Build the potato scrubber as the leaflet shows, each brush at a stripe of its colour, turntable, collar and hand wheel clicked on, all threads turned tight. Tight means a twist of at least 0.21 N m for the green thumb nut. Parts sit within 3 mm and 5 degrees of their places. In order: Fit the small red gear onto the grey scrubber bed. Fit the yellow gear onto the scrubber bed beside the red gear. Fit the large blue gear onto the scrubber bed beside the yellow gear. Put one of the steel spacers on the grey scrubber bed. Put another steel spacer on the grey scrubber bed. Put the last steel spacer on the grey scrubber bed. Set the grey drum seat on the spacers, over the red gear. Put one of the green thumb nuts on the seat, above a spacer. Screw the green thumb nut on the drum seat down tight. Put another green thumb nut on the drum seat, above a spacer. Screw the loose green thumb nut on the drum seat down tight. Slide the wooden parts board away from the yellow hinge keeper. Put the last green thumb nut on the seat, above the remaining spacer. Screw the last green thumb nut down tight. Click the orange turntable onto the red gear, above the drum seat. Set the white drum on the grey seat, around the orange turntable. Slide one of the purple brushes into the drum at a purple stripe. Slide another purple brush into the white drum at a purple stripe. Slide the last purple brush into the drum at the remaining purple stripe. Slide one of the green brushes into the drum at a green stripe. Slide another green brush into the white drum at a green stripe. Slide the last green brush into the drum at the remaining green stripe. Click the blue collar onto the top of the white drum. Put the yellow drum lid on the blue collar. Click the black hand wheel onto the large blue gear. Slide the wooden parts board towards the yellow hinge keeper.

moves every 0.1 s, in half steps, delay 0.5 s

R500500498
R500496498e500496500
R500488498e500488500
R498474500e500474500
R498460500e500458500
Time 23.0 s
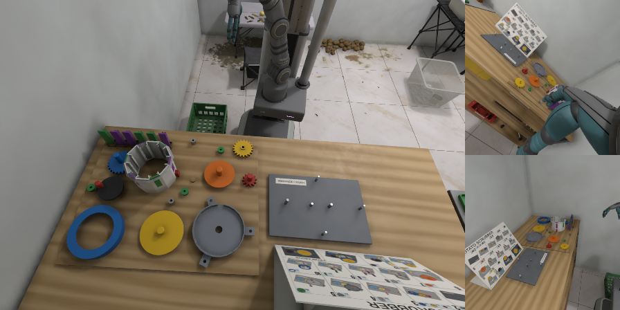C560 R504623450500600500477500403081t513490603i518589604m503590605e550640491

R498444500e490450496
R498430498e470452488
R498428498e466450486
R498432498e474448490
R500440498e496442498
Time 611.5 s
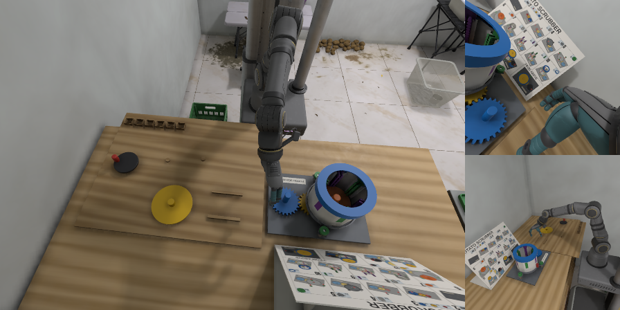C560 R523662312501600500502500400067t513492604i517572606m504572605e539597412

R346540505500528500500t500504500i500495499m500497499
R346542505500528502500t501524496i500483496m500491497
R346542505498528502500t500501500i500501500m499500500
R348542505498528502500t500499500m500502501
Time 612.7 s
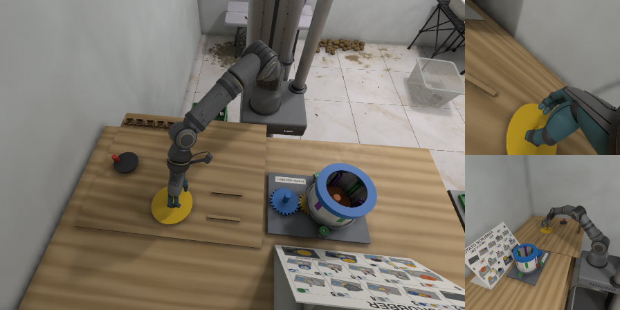C560 R457679314501600500461500408042t513512605i517567605m504566605e521611393

hold
hold
hold
hold
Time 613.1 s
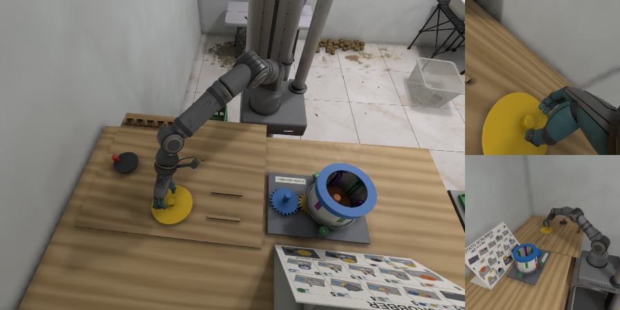C560 R448683315500600500456500410042t513512605i517567605m504567605e515618389

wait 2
R502514498
R502530498500500498500
R504544498
R502544498
R502532500
R500518500
hold
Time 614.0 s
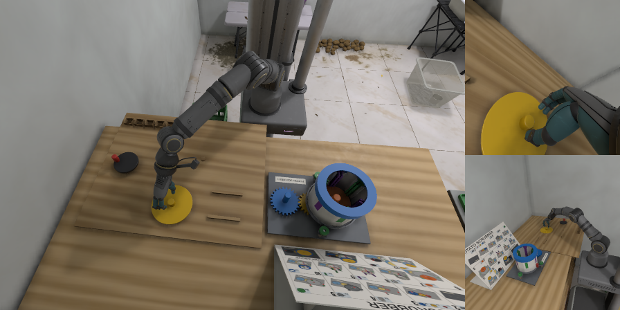C560 R448684314500600500456500410042t513512605i517567605m504567605e515618389

hold
hold
Rt500503500i500497500m500497500
Rt500505500i500495500m500495500
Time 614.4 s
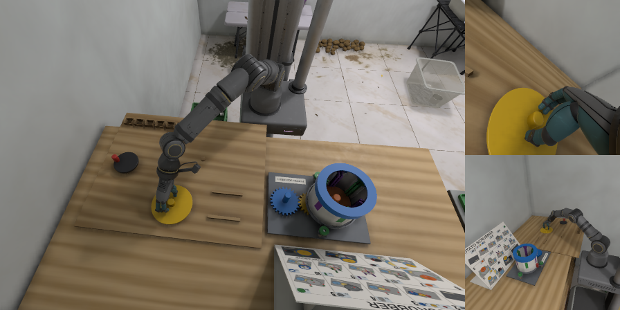C560 R448690314501600500456500410042t513512605i517567605m504567605e513620388

Rt500505500m500495500
Rt500505500i500495500m500495500
Rt500505500i500495500m500495500
Rt500505500i500495500m500495500
R500500500t500505500i500495500m500495500
Rt500505500i500494500m500495500
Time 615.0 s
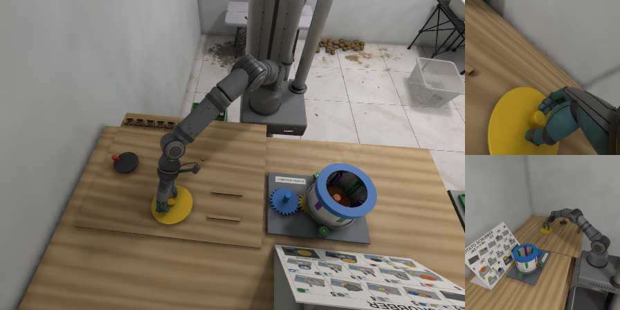C560 R449691314501600500456500410038t513514605i517565605m504564605e513620388

Rt500505500i501494500m500495500
Rt499500500i501498500m500495500
Ri500500499m500495500
Rm500495500
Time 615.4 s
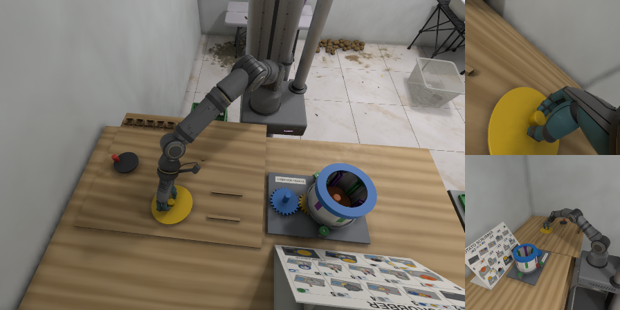C560 R449691314501600500456500410027t513520605i517559605m504558605e513620388

Rt500506498i500496499m500499499
Rt501513497i500492499m500499499
Rt501514497
Rt501513497i499492498m500497499
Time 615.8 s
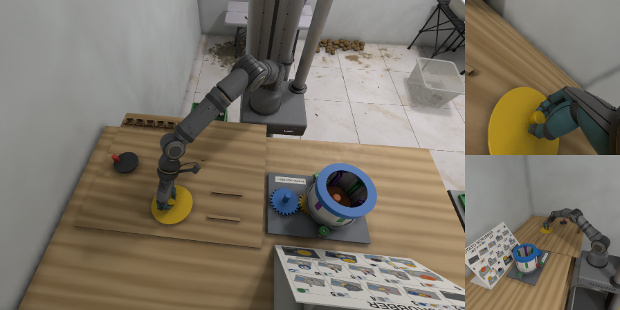C560 R449691314501600500456500410019t513522605i518555606m504552606e513620388

Rt501513496i499491497m500496498
Ri499490497
hold
Rm500497499
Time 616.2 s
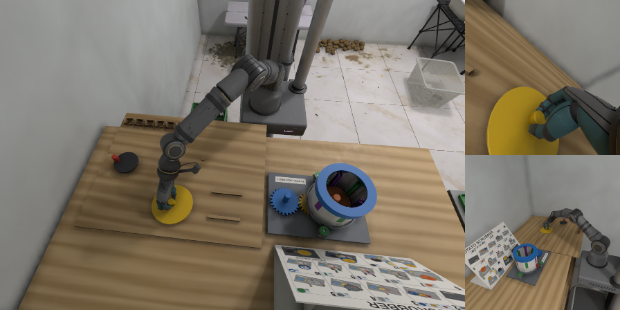C560 R449691314501600500456500410017t513523605i518554606m504551605e513620388

hold
hold
R502472500t502514497i499490497
R508444500500498500500t502514496
R536418500500492500500i499489496
